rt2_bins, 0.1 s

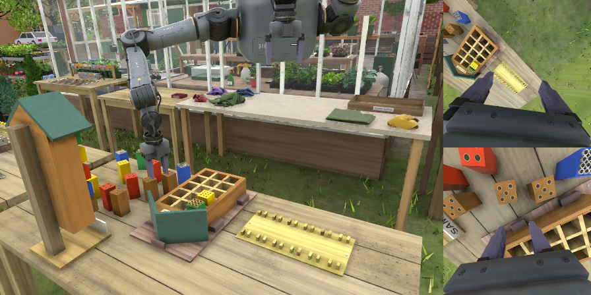R 346 -507 148, 0 0 -100, -57 82 0, 48. L 318 -40 527, 0 0 -100, 0 100 0, 94. Base. Camera 1383 -300 657, -93 3 -38, 5 100 -5

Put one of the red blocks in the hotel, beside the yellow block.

0 118 114 126 128 128 119 124 128 128 128 128 128 128 0 128 128 128
